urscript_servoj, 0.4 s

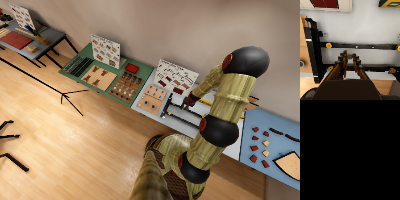R joints -8 41 7 124 5 7 -1, 471 70 121, 0 1 -100, 7 -100 -1, 18. Torso joints 425. Base. Camera 32 219 1053, 36 18 -92, 44 -90 0
servoj([-0.1474, 0.7159, 0.1202, 2.1657, 0.0936, 0.1305, -0.0199])
rq_move(221)
set_torso([0.425])
set_base([0.000, 0.000, 0.0000])

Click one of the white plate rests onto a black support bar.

servoj([0.0558, 0.7646, 0.1149, 2.0737, 0.0190, 0.1753, -0.0881])
rq_move(255)
set_base([0.000, 0.000, -0.0002])
